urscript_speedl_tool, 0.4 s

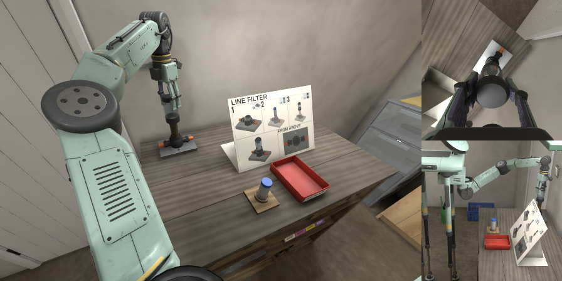R -164 269 569, 0 100 -1, -83 0 56, 54. Base. Head -21 39. Camera 509, 0 63 78, 100 0 0

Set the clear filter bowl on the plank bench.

speedl(in_tool([0.004, -0.005, -0.032, 0.00, 0.00, 0.00]), a=5)
rq_move(159)
set_base([0.000, 0.000, 0.000])
set_head([0.00, 0.00])
